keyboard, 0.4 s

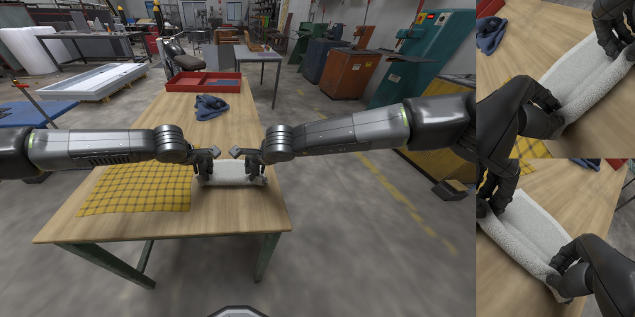R 46 424 373, -6 99 -11, -23 9 97, 4, tips 16 40 124, 21 58 126, 4 58 126, -13 53 122, -28 53 109. L -107 424 373, 7 99 -10, -22 -9 -97, 1, tips 15 -40 124, 20 -57 126, 3 -56 125, -13 -50 122, -28 -51 109. Base. Camera 1267, 0 67 74, 100 0 0

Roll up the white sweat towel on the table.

R> a1 r12 w13 k13 x4 L> r12 w13 k13 x1 middle 0 1 0
